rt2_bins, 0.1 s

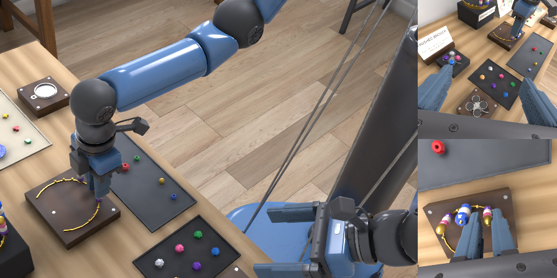R 635 -130 73, 0 0 -100, -17 98 0, 17. L 492 190 222, 57 -63 -53, -74 -67 0, 94. Base. Camera 858 444 861, -44 -54 -72, -84 53 12

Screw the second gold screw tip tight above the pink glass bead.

0 128 128 128 128 128 170 209 128 128 128 128 128 128 0 128 128 128
